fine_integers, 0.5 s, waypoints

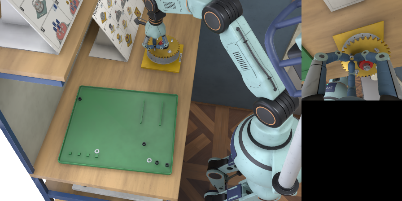R 461 -350 94, 0 0 -100, -71 -70 0, 13, tips 0 -14 132, 13 7 132, -13 7 132. Base. Camera 290 795 1255, 9 -59 -81, -98 -17 1
46068,-34972,9419,-28932,12156,-31,1280,0,-1419,13196,1270,714,13211,-1262,703,13212,0,0,0

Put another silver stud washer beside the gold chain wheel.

46068,-34739,9294,-28948,12116,-35,0,0,-1146,13012,861,465,12923,-851,442,12923,-4,8,0
